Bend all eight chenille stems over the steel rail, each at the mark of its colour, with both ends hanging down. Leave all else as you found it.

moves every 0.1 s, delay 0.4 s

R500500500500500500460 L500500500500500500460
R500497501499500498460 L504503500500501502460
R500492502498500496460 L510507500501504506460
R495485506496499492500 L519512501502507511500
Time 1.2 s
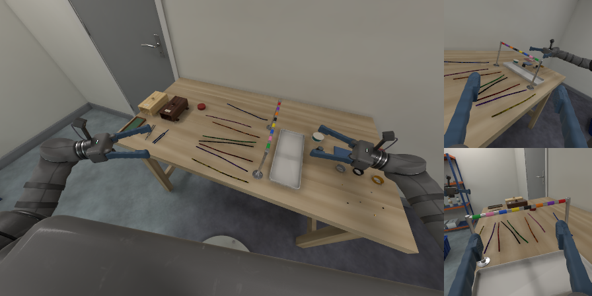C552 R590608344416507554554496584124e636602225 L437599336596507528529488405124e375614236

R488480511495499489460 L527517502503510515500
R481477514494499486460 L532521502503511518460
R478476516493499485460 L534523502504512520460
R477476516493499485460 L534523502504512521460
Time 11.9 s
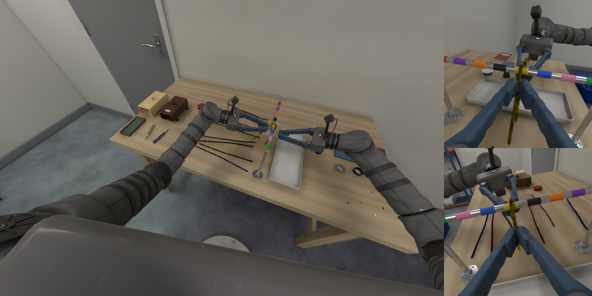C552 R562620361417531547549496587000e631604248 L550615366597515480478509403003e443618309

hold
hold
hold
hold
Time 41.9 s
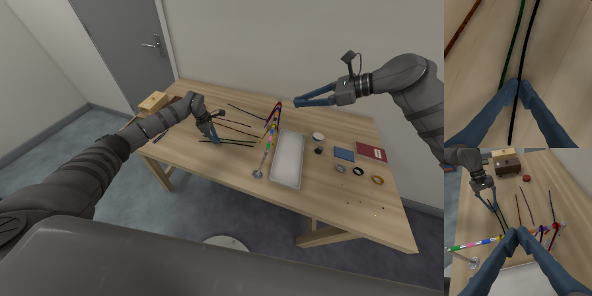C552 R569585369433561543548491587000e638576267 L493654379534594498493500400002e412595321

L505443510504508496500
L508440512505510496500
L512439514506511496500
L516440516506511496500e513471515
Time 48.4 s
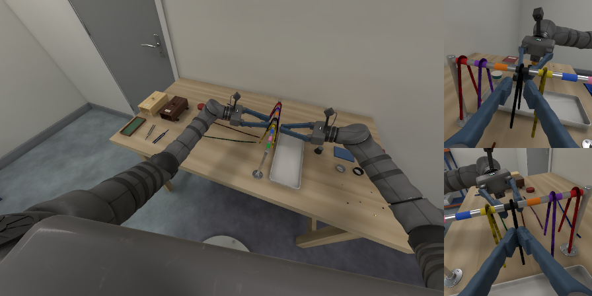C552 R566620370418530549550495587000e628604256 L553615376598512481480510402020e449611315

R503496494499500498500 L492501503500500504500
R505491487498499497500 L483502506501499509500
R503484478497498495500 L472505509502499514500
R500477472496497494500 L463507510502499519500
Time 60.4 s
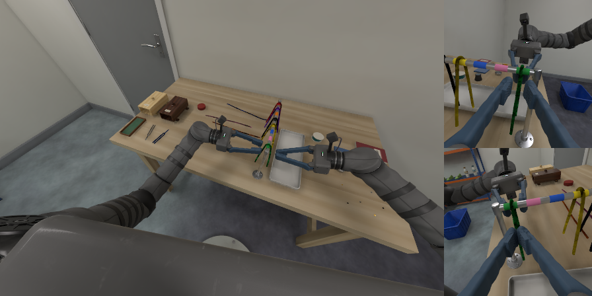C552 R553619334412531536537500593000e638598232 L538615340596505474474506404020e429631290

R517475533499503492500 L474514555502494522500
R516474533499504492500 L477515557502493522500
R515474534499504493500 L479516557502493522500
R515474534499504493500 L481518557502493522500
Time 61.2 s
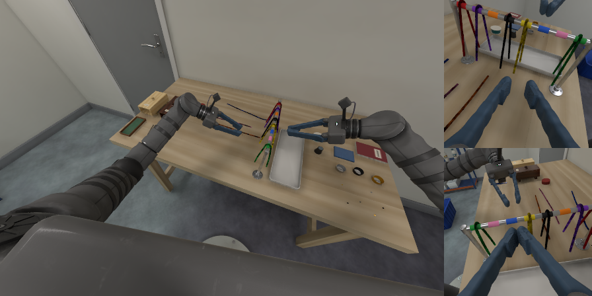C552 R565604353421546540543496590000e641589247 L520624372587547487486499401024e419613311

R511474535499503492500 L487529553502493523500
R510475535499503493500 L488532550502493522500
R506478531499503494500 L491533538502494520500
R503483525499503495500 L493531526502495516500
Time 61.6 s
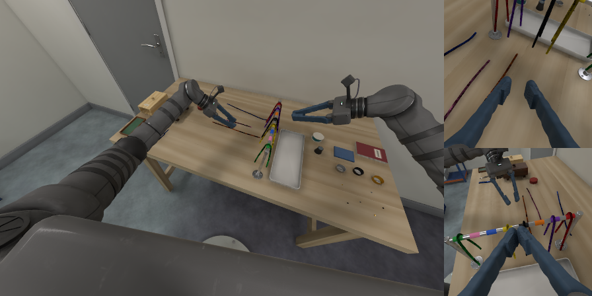C552 R570595365427553543546493588000e639584258 L515631391573568494493498400024e424599322

R501490515 L497521513502497510500
R500495507 L499512506
R500498502501501499500
hold
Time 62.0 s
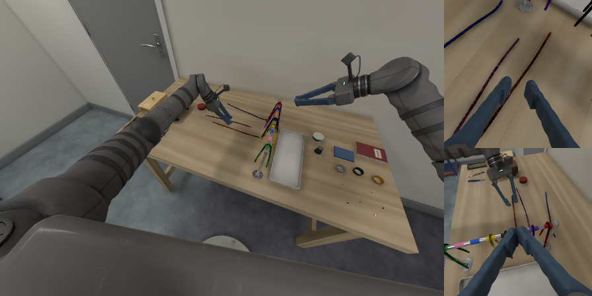C552 R573588375431558543548491587000e636577270 L511640406558582498500498400024e438586331

hold
hold
L501508499
L502517498500501500500
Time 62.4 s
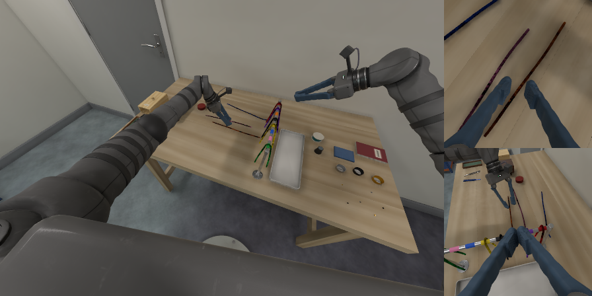C552 R573585379434561545549490587000e634574273 L510646409550586501503500400024e444583332

L503521498
L502519499
L500513500
L500509500
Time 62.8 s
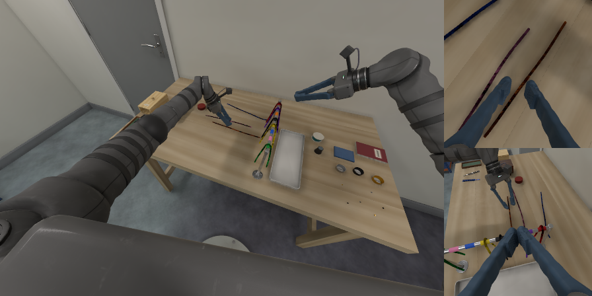C552 R573585379434560545549489586000e635574273 L511647409550586501503500400024e444584332

hold
hold
hold
L500503500500500501490
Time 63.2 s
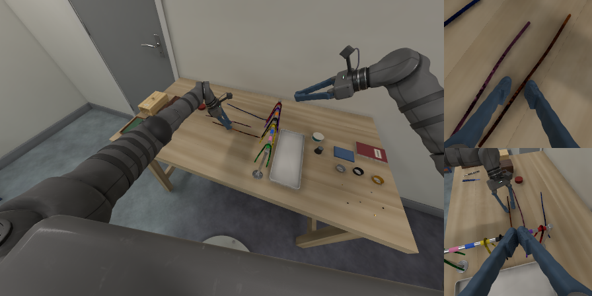C552 R573585379434561545549489586000e635574273 L511653408551586501502500400024e448585331

L500504500500500501490
L500504500500500500490
hold
L500503500500500500485
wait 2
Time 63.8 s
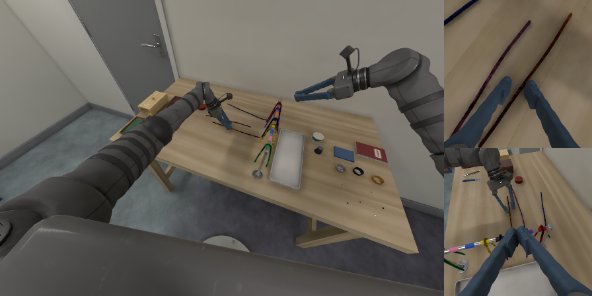C552 R573585379434560545549489586000e635574273 L511653409550587501502500400024e448585331

hold
hold
hold
hold
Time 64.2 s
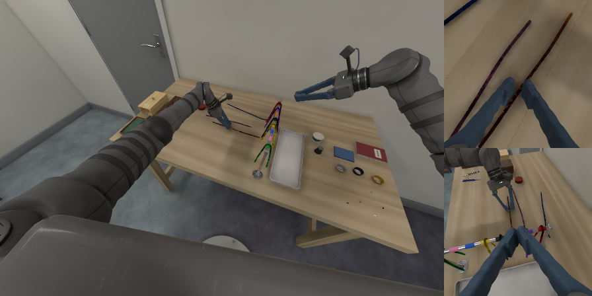C552 R573585379434560545549489586000e635575273 L511653409550587501502500400014e448585331

L500500500
L497494499
L493486499
L490472499501502499500
L489461498502505498500
L489451497504508497500e471493502
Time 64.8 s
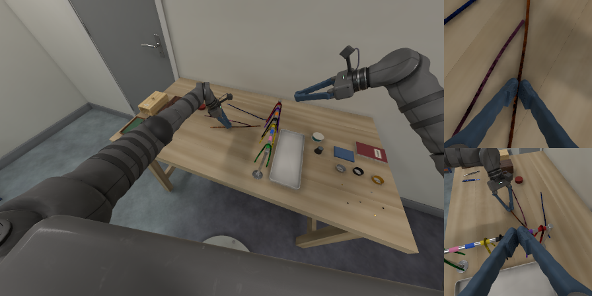C552 R573585379434560545549489586000e635575273 L511653409550587501502500400002e449585331

L491445496506511496500
L495441495507513495500
L499439494507514495500
L504439493507514495500
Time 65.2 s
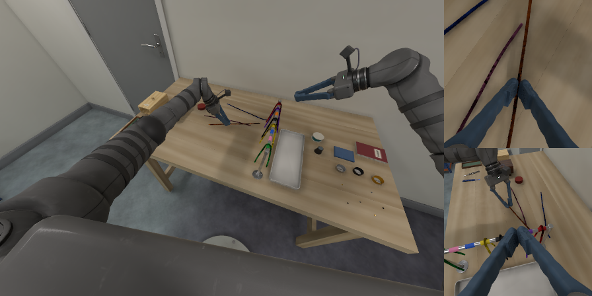C552 R573585379434560545549489586000e635574273 L509646408550586501500502400002e441584331

L508440492507514495500
L512440491507513495500
L515442490507513496500e501478506
L516451490506512496500
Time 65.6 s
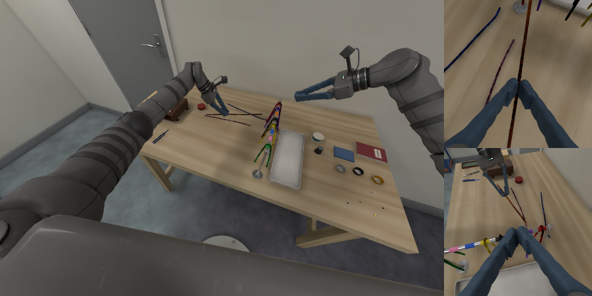C552 R573585379434560545549489586000e635575273 L506627407555584501487510401002e432580332

L515462491505510497500
L510477494
L505489497
hold
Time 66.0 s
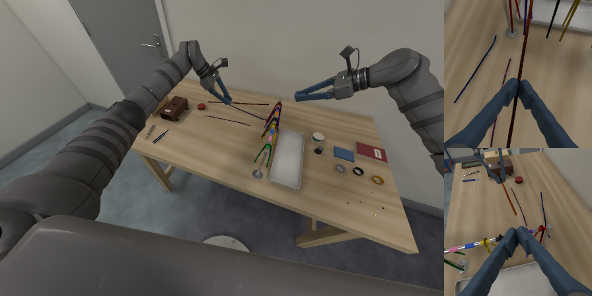C552 R573585379434560545549489586000e635574273 L510607404559581500473520406002e430573334

hold
hold
hold
hold
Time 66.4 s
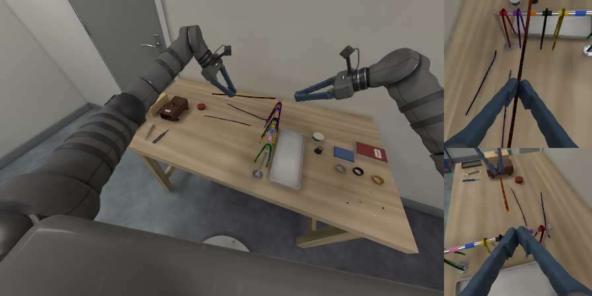C552 R573585379434560545549489586000e635574273 L513597402561579498465524409002e431569335

hold
L508501498502499504500
L518501495503498508500
L534501489504498510500
L546502483503498509500
L556504479
R500502500 L561507476e539506499
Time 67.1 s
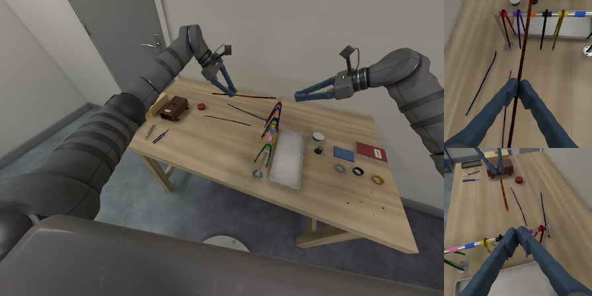C552 R573585379434560545549489586000e635574273 L514597402560580498465524409002e431569335

R499511501 L562514475e541512496
R499523501 L561520476e541515494
R498538501 L554524479
R497548501 L544525482500500499500
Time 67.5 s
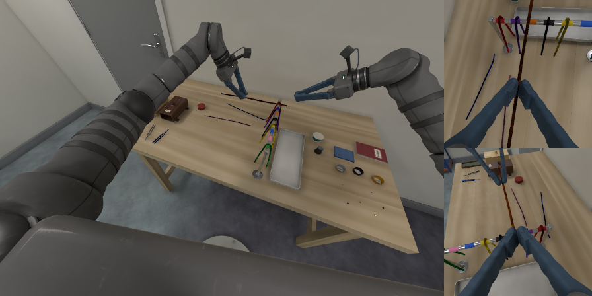C552 R573585379434561545549489586000e635574273 L528597397552585502465524410002e440566336

R497552501500500502500 L528519489499500495500
R498551501501500504500 L514512495497500490500
R498543501502500506500e493530489 L505507498495500485500
R498533501503500507500 L501505499493500482500
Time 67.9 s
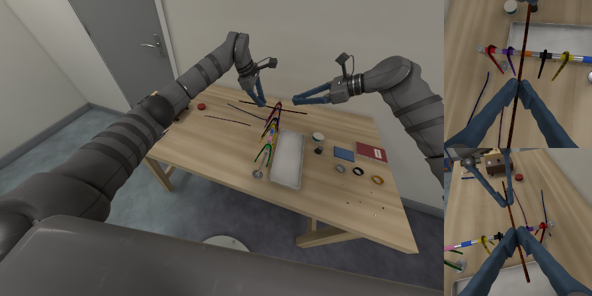C552 R573591379434561545549489586000e634577272 L548603389551586502464524410002e454570335

R495525502503500507500 L501505499493500481500
R493521503503501507500 L501504500493500481500
R490518504503500507500 L501504500493500481500
R489515504503500507500 L501504500492500481500
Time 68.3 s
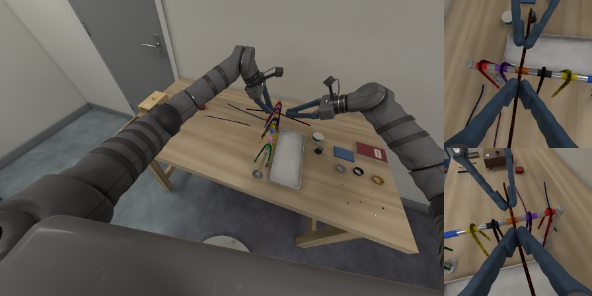C552 R572608379432558545549491586000e632586269 L555608386559581500467524409002e456577333

R489512504503500507500 L501505500492500481500
R488509504503500508500 L501505500493500481500
R488508504503501508500 L502504500493500481500e504525486
R488507505503501508500 L502504500493500481500
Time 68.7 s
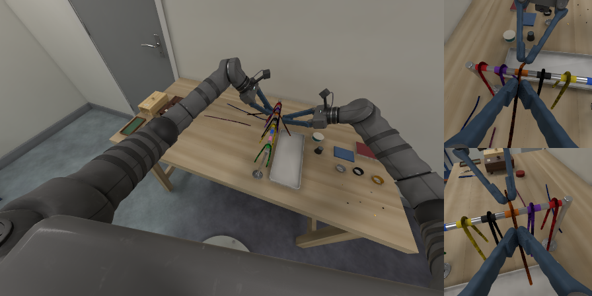C552 R570616380428550547550492586000e630594267 L556610386575566494472523407002e452586330

R488505505503501507500 L502504499492500481500
R487504505503500507500 L502504499493499481500
R488502505503500507500 L502503499494499483500
R490500505503500506500 L502502499495500487500
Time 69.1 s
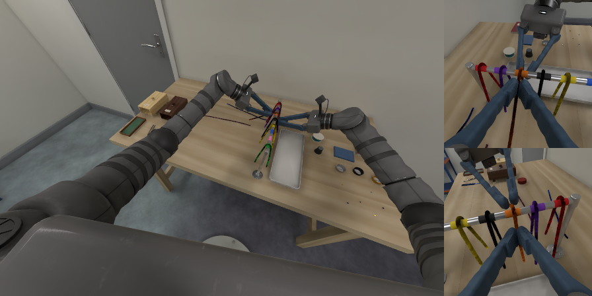C552 R566619381423542549551493586000e626599267 L556611385587548488476520405002e452595326

R493500503 L501501500496500492500
R497500501 L501501500498500496500
R506499498 L501501499498500496500
R514498494 L501501500498500494500
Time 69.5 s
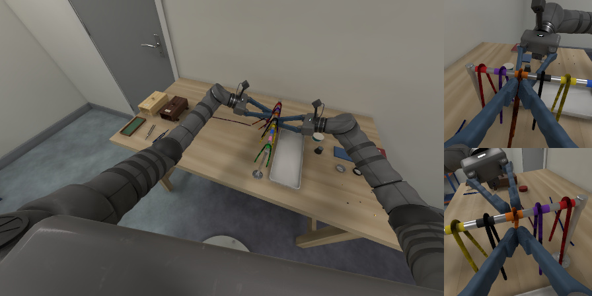C552 R562621383420534550552494585000e622604267 L557612385595527485480517403002e454601322

R524497490 L501501499497500492500
R529496488 L501500500497500492500
R523497491
hold
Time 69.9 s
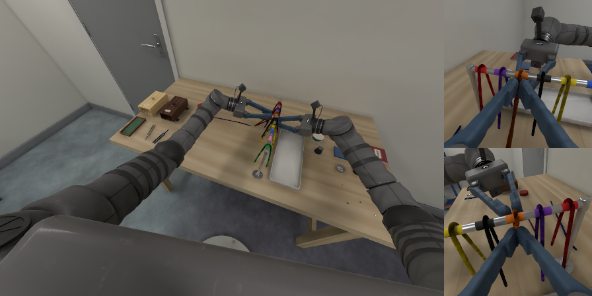C552 R560621384419530551552495585000e621605267 L557612385597518484482515403002e455602321

hold
hold
hold
hold
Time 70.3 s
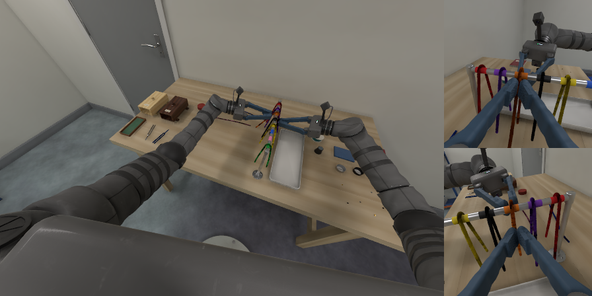C552 R569620380420530551552495585000e625604264 L557613385598510484483513402002e457603320

hold
L500500500500500500518
hold
hold
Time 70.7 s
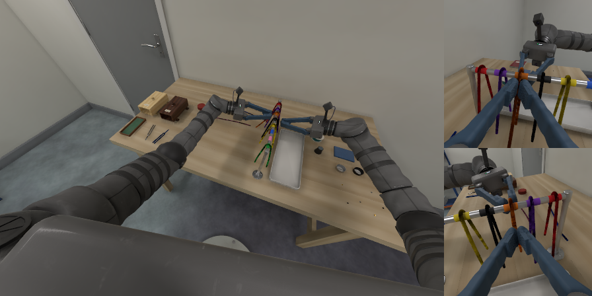C552 R570620380419530551552495585000e625603263 L557613385598509484483513402002e457603320

hold
hold
hold
hold
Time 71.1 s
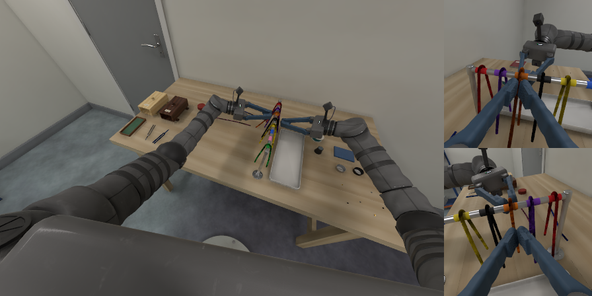C552 R570620380419530551552495585000e625603263 L557613385598509484483513402002e457603320

hold
hold
hold
R503496494499499499500 L491501504499497502500
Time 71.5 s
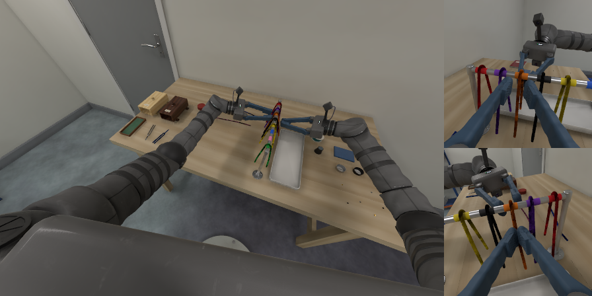C552 R570620380419530551552495585000e625603263 L557613385598509484483513402020e457603320

R505492487498499497500 L482502510497494505500
R504483477497499495500 L470505518496489509500
R500477470497499494500 L462507525494486511500
R496473467497498493500 L458510530494484513500e469510496
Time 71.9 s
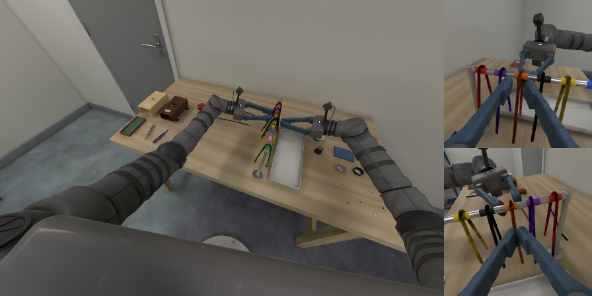C552 R570620380419530551552495585000e625603263 L557613385598509484483513402020e457603320

R493471466496498493500 L457511533494484513500e472505498
R491471466496498493500 L458512535494483514500e476500501
R491471466496498493500 L459514535494483514500
R490471467496497492500 L459515536494483514500
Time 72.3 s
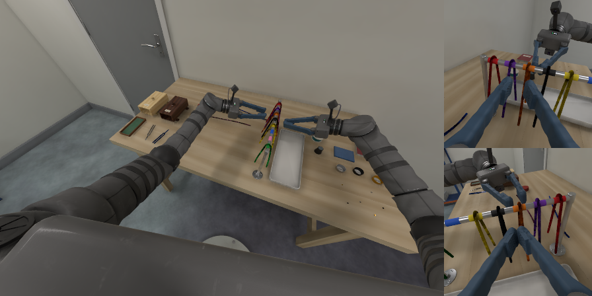C552 R571615374421535549551495586000e630600259 L549614390598517493492508401020e449606319

R489470467496497493500 L460517536494483514500
R488470468496497493500 L460518536493483514500
R487470468495498493500 L461519536493483514500
R486470469495498493500 L462520536494483514500
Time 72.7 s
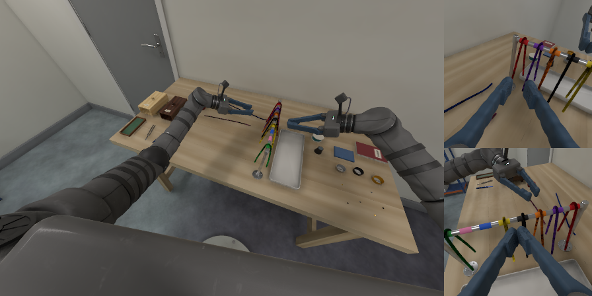C552 R568605362423544547549494587000e638592252 L535618401594533510510501401020e441607319

R485472470496498493500 L462521536494483515500
R485476475497498494500 L463523535494483515500
R486481481497498495500 L464525534494483515500e507483511
R490489489 L465530533494483514500
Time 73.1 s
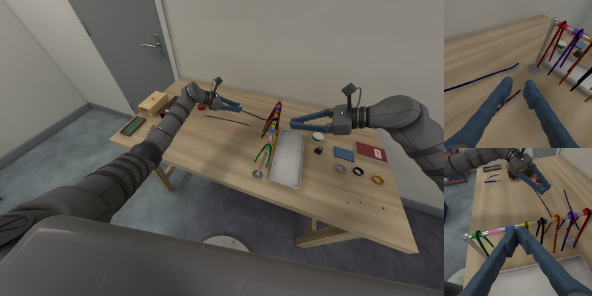C552 R564595352426553542547494588000e643583249 L522624414584548524530497405020e435603321

L469533530494483514500
L477533523495485512500
L484530514496488511500
L492520507
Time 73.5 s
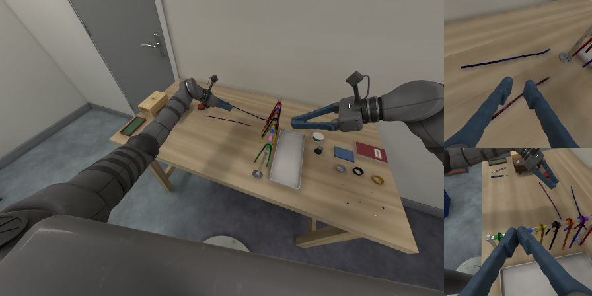C552 R559587343430560539545494589000e645577250 L509631426569563535548496412020e434598325

hold
hold
hold
L500500500
